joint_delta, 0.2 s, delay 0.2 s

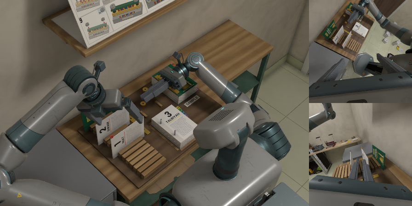R joints 33 39 -16 92 -66 80 -40, 615 -194 163, 6 96 -26, 92 -15 -37, 13. L joints 108 42 -65 121 125 -86 41, 416 86 418, -4 -45 -89, -74 -59 33, 128. Torso joints 732. Base. Camera -319 631 1512, 49 -46 -74, -65 -76 5

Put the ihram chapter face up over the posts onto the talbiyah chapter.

R651443387379398616308500 L500500501501501500501500 B500500500
